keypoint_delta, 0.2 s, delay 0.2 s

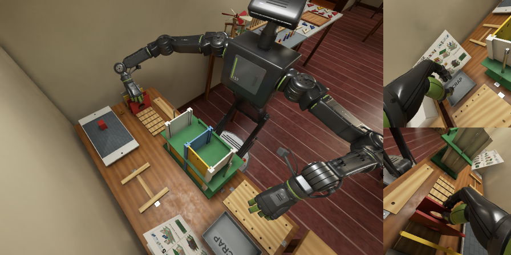R -309 831 788, 2 100 0, 65 -1 -76, 1, tips 15 38 124, 25 53 126, 6 54 125, -10 40 62, -21 40 56. L 252 631 124, -1 100 1, 90 1 43, 21, tips 15 -29 124, 24 -64 126, 7 -65 125, -10 -41 66, -22 -39 60. Base. Camera 939, 3 82 57, 100 -4 0

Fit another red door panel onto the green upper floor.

R499496500504500497498500504t501515495i497491496m500494497r500500496l500501497 L500500500504500502496500498t500501500i500499500r500500500l501500500
